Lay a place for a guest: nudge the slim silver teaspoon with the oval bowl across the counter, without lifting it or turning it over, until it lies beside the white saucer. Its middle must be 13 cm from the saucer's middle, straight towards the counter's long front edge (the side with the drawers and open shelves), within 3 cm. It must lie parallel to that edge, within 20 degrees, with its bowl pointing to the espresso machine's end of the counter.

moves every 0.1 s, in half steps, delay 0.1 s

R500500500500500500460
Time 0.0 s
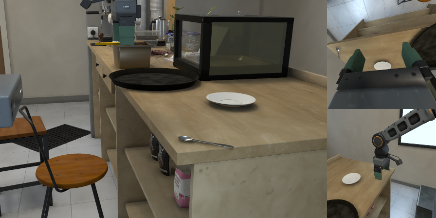C516 R472523499500600500473500596094e398437480

R508508484500508500460
R522520459500520500460
R536532435500528500460
R545538419500532500460
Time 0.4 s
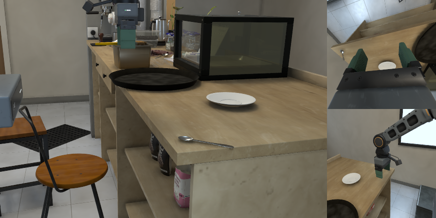C516 R475526494500600500483500599076e400437479

R549542414500532500460
R549544412500528500460
R550544410500526500460
R550544410498526499460
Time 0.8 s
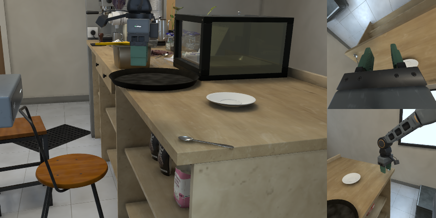C516 R485535475500600501505499600040e410442474

R550544410498524499465
R549544412498522499500
R549544412500520500500
R550544410500518500500
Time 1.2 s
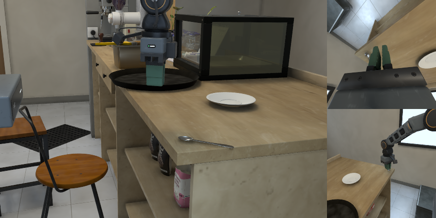C516 R496544456499600500523500597004e422451467

R550544410499516497500
R550544410499516497500
R549542414498512499500
R548542416498510499500
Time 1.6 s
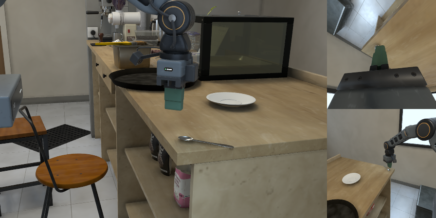C516 R507554436500600500535500594000e432464457

R540536430
R529526447500504500500
R517514468
R507506488
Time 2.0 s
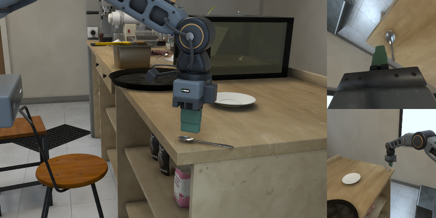C516 R514560422499600500539500592000e439480449

hold
hold
hold
R503500499
R514504497
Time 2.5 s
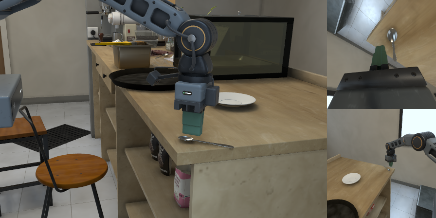C516 R515561421499600500539500592000e440482448

R526510493500498500500
R526524493
R519534496
R509530499
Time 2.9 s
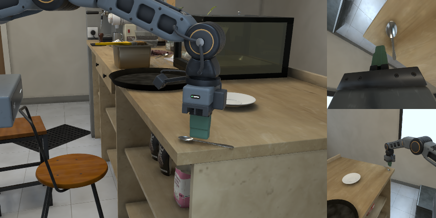C516 R519563420499600500538500593000e442490448

R504522500
R501516498
R500512500
R500508500
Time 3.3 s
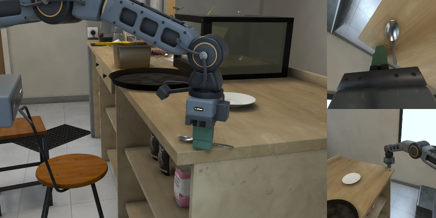C516 R520569420499600500538500593000e444496447

R500508500500500500500
hold
hold
R501502503
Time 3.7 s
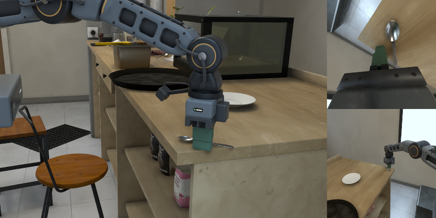C516 R520569420500600500538500593000e443496447

R501496509
R502496518
R502496527
R500498534500498500500
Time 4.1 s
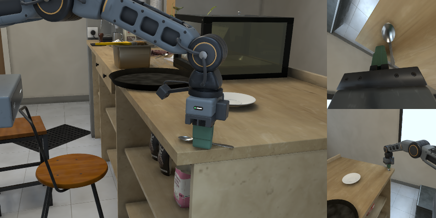C516 R520568423500600500538500593000e443495448

R497500542500496500500
R492500548500496500500
R492498555500496500500
R491498557500496500500
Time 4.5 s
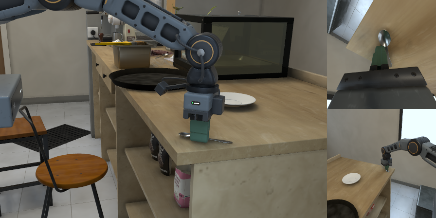C516 R519568432500600500536500593000e443489452

R489500556500496500500
R489500556
R489500556
R488498558500504500500
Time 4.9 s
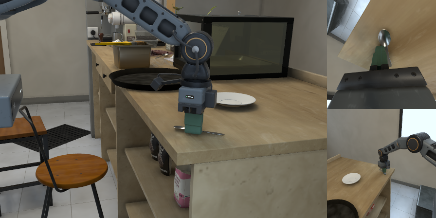C516 R517568445500600500533500594000e443482458

R487500555500506500500
R489500556500508500500
R489500556502510501500
R489498556502514501500
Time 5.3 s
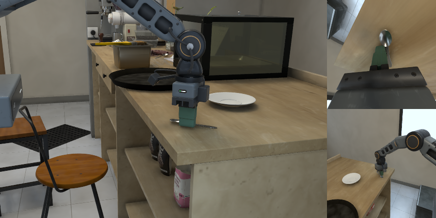C516 R515568457500600500538500592000e441477465

R491500557500518500500
R492500555500520500500
R493500555500524500500
R496500554500528500500
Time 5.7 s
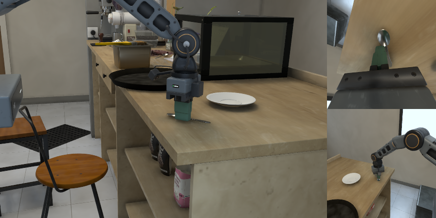C516 R513568469500600500551500586000e441474470

R496500554500532500500
R497500551500534500500
R500500549500536500500
R503500546500538500500
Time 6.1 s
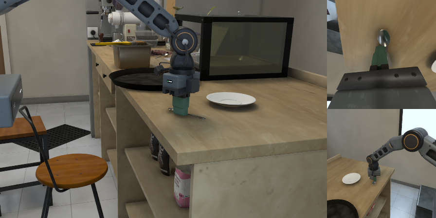C516 R512568480500600500570500571000e440474476

R504500545500538500500
R505500543500536500500
R507500542500536500500
R510500540502538501500
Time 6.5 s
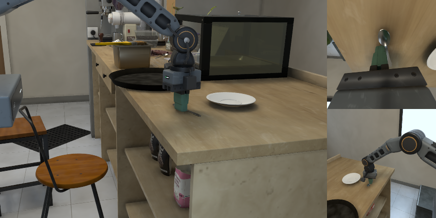C516 R513568490500600499587500549000e441475481

R513500539500538500500
R515500538500534500500
R515500534500532500500
R512500524501524498500
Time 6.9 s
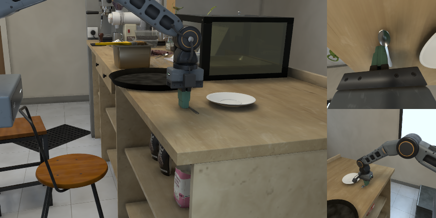C516 R516568499499600500597501523000e442479485

R507500516501516498500
R496492505
R486484497
R486472499
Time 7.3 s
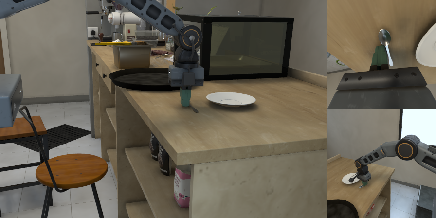C516 R516567501500600500599500513000e442480487

R488466504
R493466508
R495474507
R498486506
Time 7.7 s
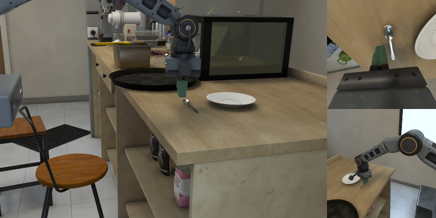C516 R514560502500600500599500513000e439474487

hold
hold
hold
R498474499500500500540
R496444499500500500540
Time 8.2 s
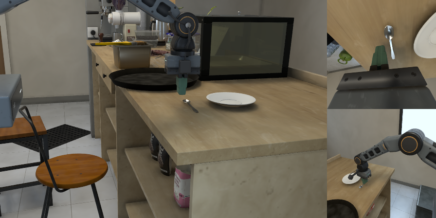C516 R514559503500600500599500513000e439473487

R489426496500500500540
R481422495499500502540
R471422493499500502540
R465428491500500500540
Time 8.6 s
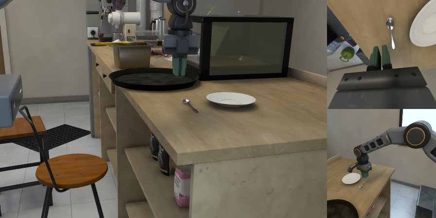C516 R511543502500600500599500513012e434465486

R469444490500500500540
R475460492499500502540
R486480497499500502540
R496494499500500500540
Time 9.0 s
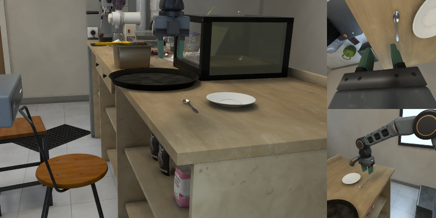C516 R504532500500600500599500513048e426456484

R500502500500500500540
R500500500500500500533
R500500500
hold
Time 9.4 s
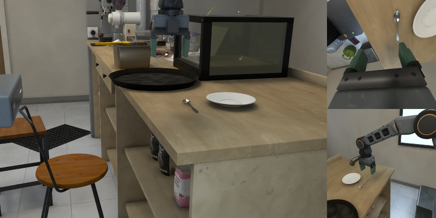C516 R504531500500600500599500513084e426455484

hold
hold
hold
hold
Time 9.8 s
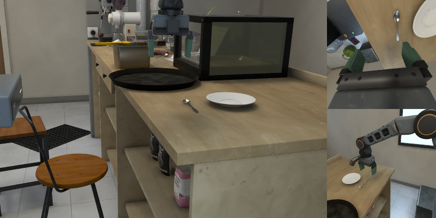C516 R504532500500600500599500513094e426455484

hold
hold
hold
hold
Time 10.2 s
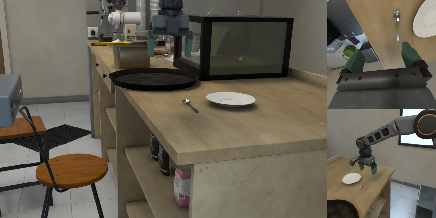C516 R504532500500600500599500513094e426455484

hold
hold
hold
hold
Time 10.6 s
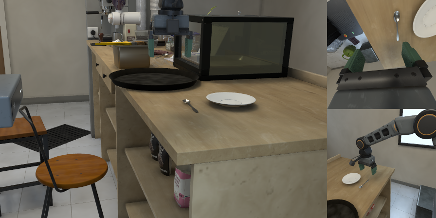C516 R504532500500600500599500513094e426455484

done
